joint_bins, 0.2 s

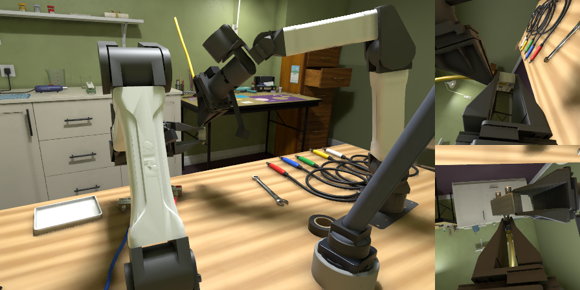R joints 48 11 91 31 117 25, 418 3 183, 77 18 -61, -20 98 3, 11. L joints 15 31 118 -56 10 98, 396 27 158, -9 -100 -1, -18 2 -98, 27. Camera -194 421 363, 76 -58 -31, -60 -80 2

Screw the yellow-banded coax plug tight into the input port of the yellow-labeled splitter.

140 158 83 178 175 178 30 127 128 128 128 130 128 58
